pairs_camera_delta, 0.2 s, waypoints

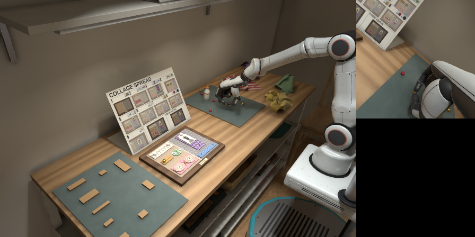R 276 -79 1512, -3 84 54, -83 -33 46, 0, tips 25 52 154, 26 80 157, 9 63 91, -14 59 81, -31 58 73. Base. Camera 790, 3 -84 -54

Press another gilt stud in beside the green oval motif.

position x=-28 y=+15 z=-40 rotation rx=+0.0 ry=+0.4 rz=+0.1 thumb thumb_x=+0 thumb_y=+5 thumb_z=-2 index index_x=+1 index_y=-5 index_z=-2 middle middle_x=+0 middle_y=+0 middle_z=-1 ring ring_x=+0 ring_y=+1 ring_z=-1 little little_x=+0 little_y=+0 little_z=-1 | base forward=+0 left=+0 turn_left=+0.0
